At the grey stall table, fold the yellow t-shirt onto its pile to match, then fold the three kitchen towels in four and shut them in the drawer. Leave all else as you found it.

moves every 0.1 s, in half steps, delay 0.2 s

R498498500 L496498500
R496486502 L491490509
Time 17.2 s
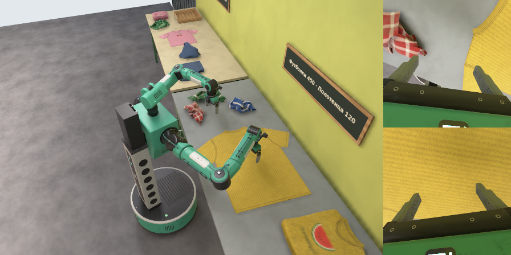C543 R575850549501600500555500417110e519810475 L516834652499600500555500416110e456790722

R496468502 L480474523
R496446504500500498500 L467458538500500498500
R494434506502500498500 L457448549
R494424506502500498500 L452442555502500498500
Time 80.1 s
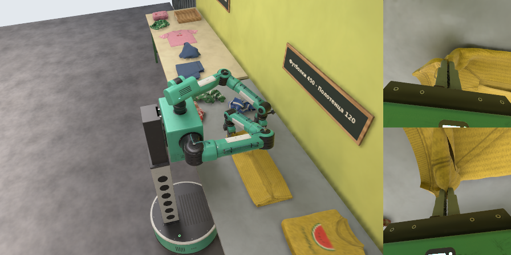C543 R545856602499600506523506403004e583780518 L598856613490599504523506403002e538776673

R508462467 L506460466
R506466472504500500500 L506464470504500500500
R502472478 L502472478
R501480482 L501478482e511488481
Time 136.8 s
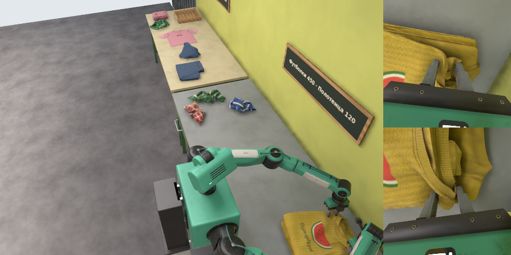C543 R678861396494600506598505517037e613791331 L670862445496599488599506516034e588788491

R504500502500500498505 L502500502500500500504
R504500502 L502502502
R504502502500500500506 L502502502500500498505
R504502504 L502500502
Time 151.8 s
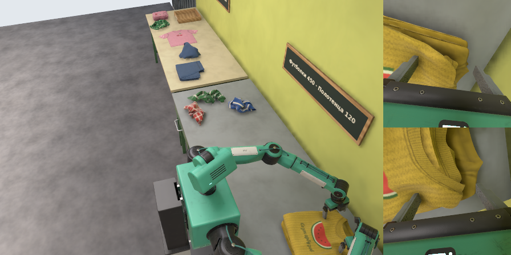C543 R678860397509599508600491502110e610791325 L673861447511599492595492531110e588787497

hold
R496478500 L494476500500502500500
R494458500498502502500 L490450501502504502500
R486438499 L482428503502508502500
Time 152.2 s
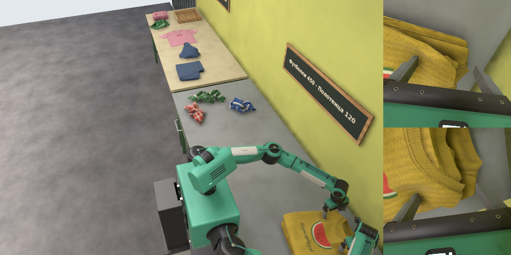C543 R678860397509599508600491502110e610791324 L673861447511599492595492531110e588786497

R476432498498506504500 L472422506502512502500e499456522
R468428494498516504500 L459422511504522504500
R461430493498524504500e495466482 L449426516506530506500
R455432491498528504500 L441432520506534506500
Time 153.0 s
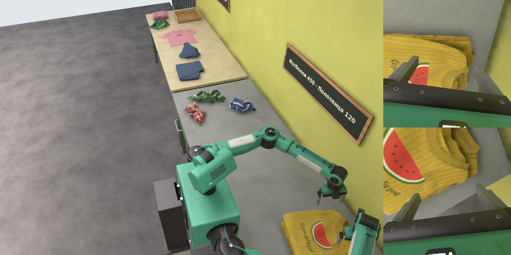C543 R667835395506600506598496480110e608780317 L659835451505600496600495503110e584769512

R445442492498530506500 L433444519506536506500e480460533
R445448494498530504500 L433450519504536504500
R444456496500530502500 L433458517504536502500
R444462498502530500500 L433466513502538500500
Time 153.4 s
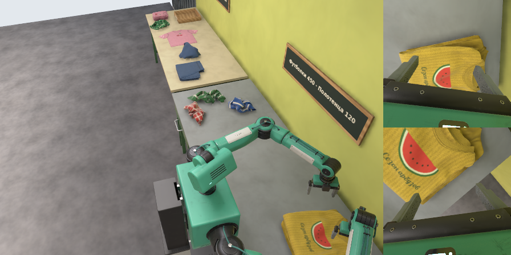C543 R657823392503600505591499460110e605776311 L646823455502600499597498477110e580761522

R442468500500530500500e489486483 L432470509502538498500
R444470500500530500500e489480485 L435472510502536498500
R442470500500530500500 L435472510504536498500
R442472500500530500500 L433474511504536500500
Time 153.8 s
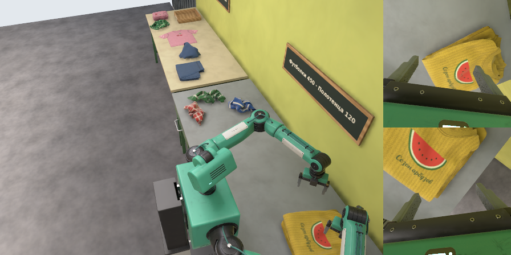C543 R645815391504600505580499441110e602773306 L633815457502600501588498452110e574756531

R442470500500530500500 L432470509502536500500e474484532
R442472500500530500500 L433472511502536500500e474482530
R442470500502530500500 L433472511502536498500
R442470500502530500500 L432472509502536498500
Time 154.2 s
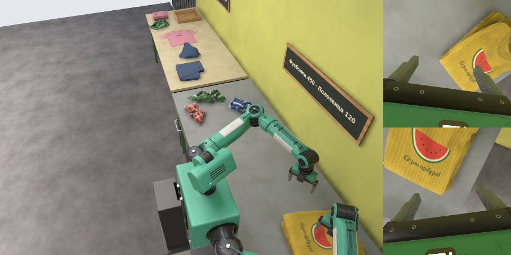C543 R634810391506600504566499424110e599769303 L620810459504600502572498431110e569753538

R442472500500530500500 L434472508502536498500
R442472500500528500500 L434472508504536500500
R444472500500528500500 L435474510504534500500
R448474500500526500500 L440476508502532498500
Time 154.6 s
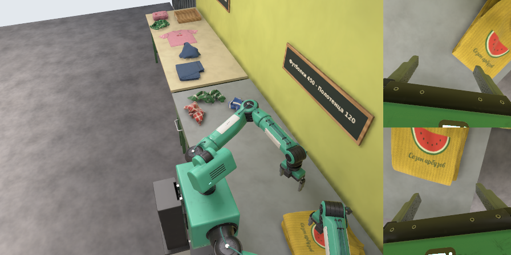C543 R622804391508600503547499412110e597767300 L606804461507600502552498415110e563750545

R454476499500524500500 L446478508502528498500
R464482500500520500500 L458482507502522500500
R474486500500514500500 L470486504502516500500
R484492499 L482494501
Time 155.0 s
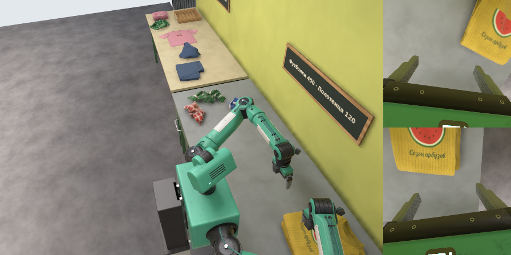C543 R612799391509600502530500405110e596764299 L594799463509600502531499405110e558748550

L492498501
hold
hold
hold
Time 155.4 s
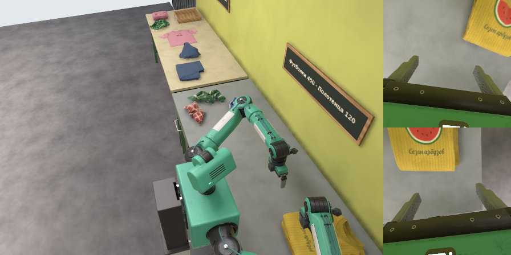C543 R608797391509600502524500403110e595762299 L590798464509600502524500403110e556748551

hold
L498498498
Le500496498
hold
hold
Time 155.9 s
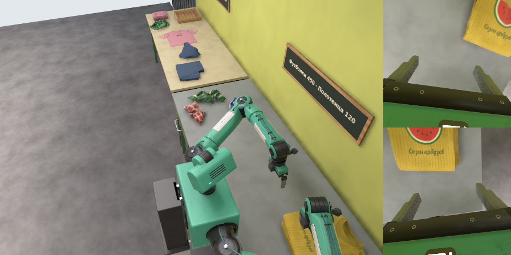C543 R608797391509600502524500403110e595762299 L591798464509600502524500403110e557748551

hold
L498500502 B500501500
B498504500
B496508500
B494512500
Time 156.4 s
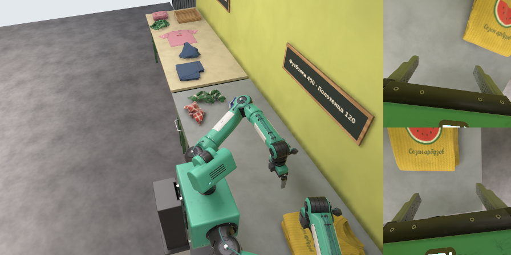C543 R608797391509600502524500403110e595763299 L591798464509600502524500403110e556747551

B492517500
B489522500
B487526500
B485530500
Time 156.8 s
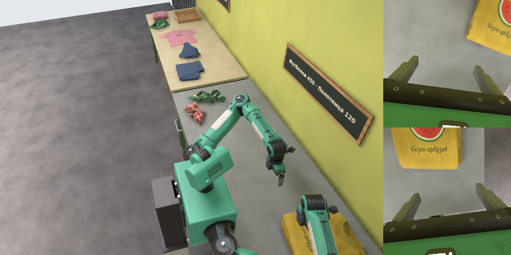C543 R605797394509600502524500403110e592762304 L587798467509600502524500403110e553747555

B483534500
B481538500
B480541500
B478545500
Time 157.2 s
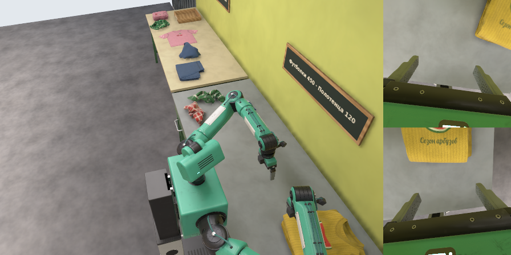C543 R596797405509600502524500403110e583762314 L579798478509600502524500403110e544747565

B476548500
B474552500
B473555500
B472558500
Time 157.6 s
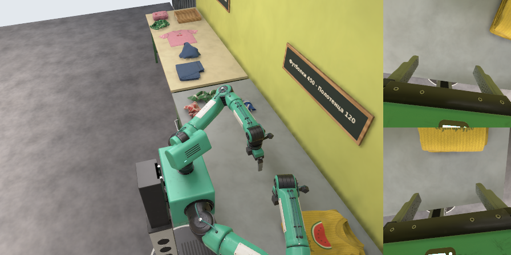C543 R583798421509600502524500403110e570762329 L566798494509600502524500403110e531747581

B471560501
B469562501
B468564500
B467566500
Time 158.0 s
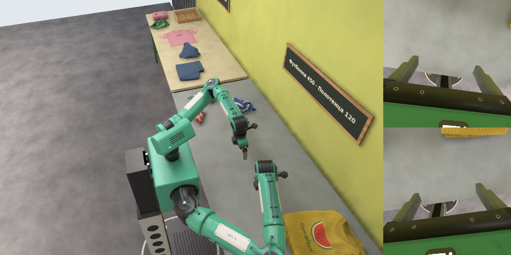C543 R566797441509600502524500403110e554762350 L549798514509600502524500403110e514747601

B467568500
B466569500
B466570500
B465571500
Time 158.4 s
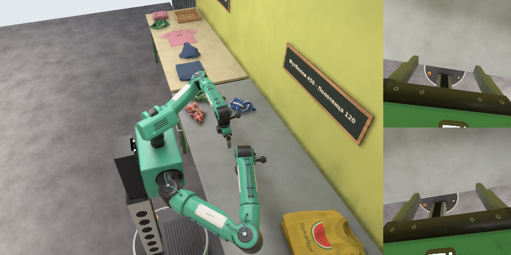C543 R547797464509600502524500403110e534763373 L529798537509600502524500403110e494747624

B465571500
B465571500
B466570500
B465571500
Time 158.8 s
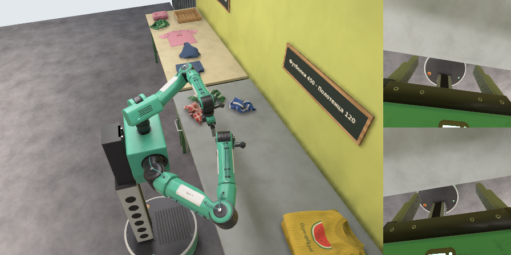C543 R526797489509600502524500403110e513763398 L508798562509600502524500403110e474747649

B466570501
B466569501
B467567500
B467565500
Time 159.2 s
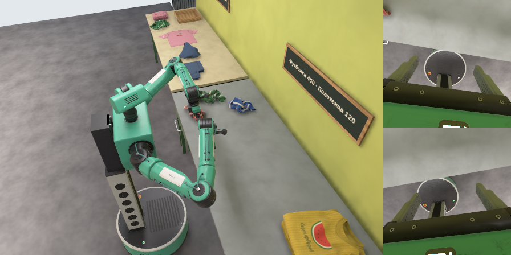C543 R505797514509600502524500403110e492763423 L487798587509600502524500403110e453747674

B469563500
B470562500
B471560500
B472557500
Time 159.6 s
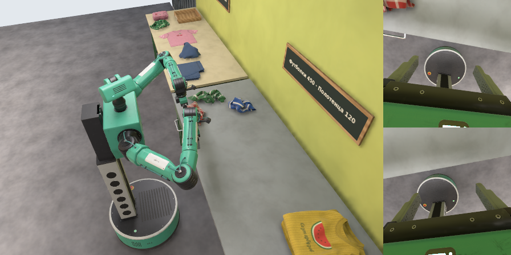C543 R485797538509600502524500403110e473763446 L467798611509600502524500403110e433747698

B473554500
B475551500
B476548500
B478544500
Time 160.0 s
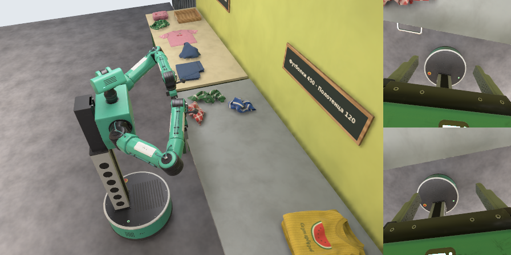C543 R468797558509600502524500403110e456763467 L450798631509600502524500403110e416747718

B480541500
B482537500
B484533500
B486529500
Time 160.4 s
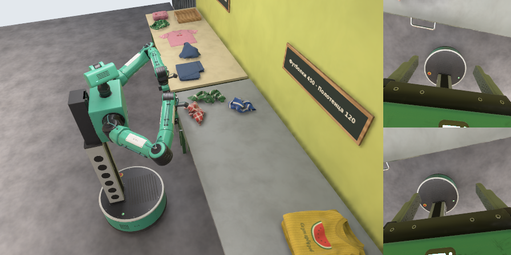C543 R455797574509600502524500403110e442763483 L437798647509600502524500403110e402747734

B488524500
B490520500
B492516500
B494512500
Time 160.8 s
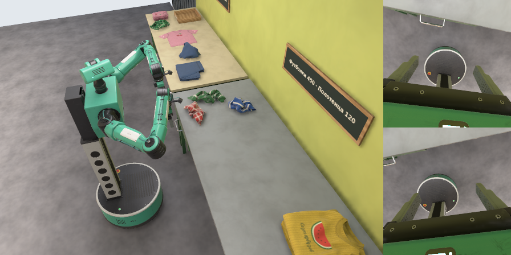C543 R446797585509600502524499403110e433763493 L428798658509600502524500403110e394747745

B497507500
hold
hold
hold
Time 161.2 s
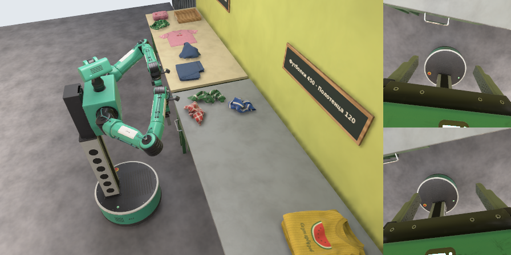C543 R442797590509600502524499403110e430763498 L424798663509600502524500403110e390747749

hold
hold
hold
hold
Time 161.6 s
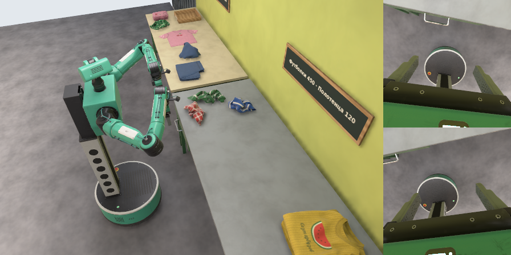C543 R443798589509600502524500403110e430763498 L425798662509600502524500403110e390747749

hold
L494514504504506500497
L492528507508514499493
L489544511512520497500
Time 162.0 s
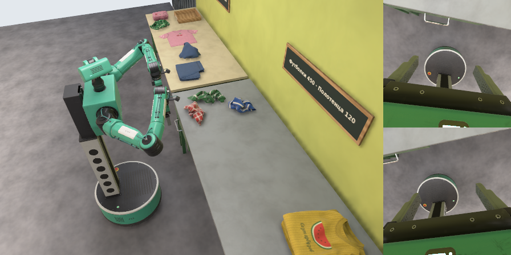C543 R442797589509600502524500403110e430763498 L425798662509600502524500403110e390747749

L489550513516522497496
L489558515518526497500
L489560513518528497495
L487564515520530497500
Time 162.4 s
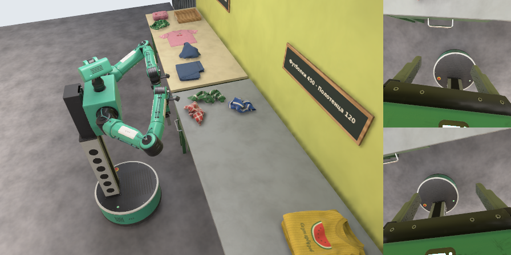C543 R442797589509600502524500403110e430763498 L423808665511599510510509401099e392750749

L487564515520530499495e517518489
L489564515520528499500e517518489
L489562515518528497496e515520489
L487562515518528497500
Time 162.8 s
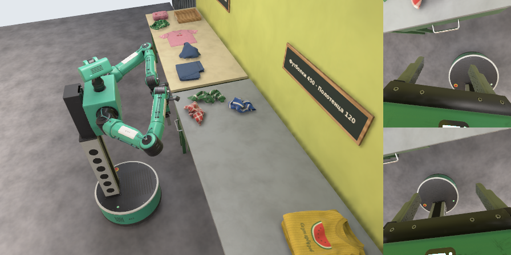C543 R442797589509600502524500403110e430762498 L421821668516596521488523403089e395754747

L487562515520530497495
L489562513520530497500
L489562513520528497495
L489562513518528499500
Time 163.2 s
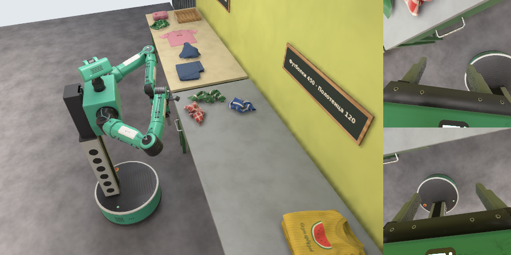C543 R442797589509600502524500403110e430763498 L419835671524593530470536412080e399759744

L489564513518530499496
L491562515518530497500e519524479
L493562515520528497495e522524474
L497560514520528497500e520528477
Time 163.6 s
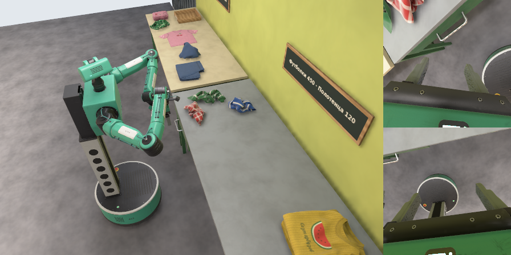C543 R442797589509600502524500403110e430763498 L417848673532588536453547426071e403765740

L501564514518528495496e518534477
L507564514515528491500e517534479
L513562515513528485495e511540485
Re502504504 L519560515511528481500e498558502
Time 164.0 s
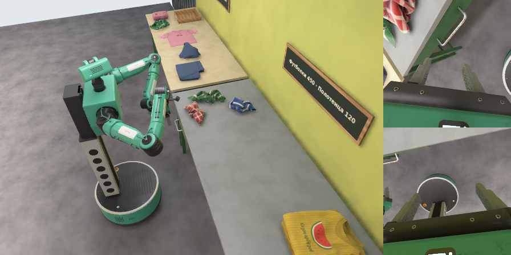C543 R442797589509600502524500403110e430763498 L418862676543581539441558444062e407771735

L523562514509528481496e483578521
L525562516509528481500e472584532
L527562518511528479496e466586530
L527560516511528479500e460582533
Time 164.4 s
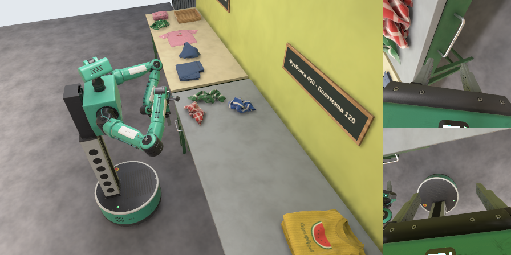C543 R442797589509600502524500403110e430763498 L422875679560572535439569461053e407782735

L527560514511526481497e458576531
L525554512509524483500e462562527
L521546513507522483500e465548522
L517538511505518488500e471538516
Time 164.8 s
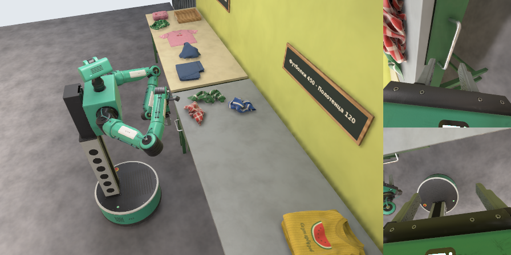C543 R442797589509600502524500403110e430763498 L428888682575561527444580478046e400799741

L511528507505514492500e479526511
L506514504
L500504502500502498497
L500498500500500498497
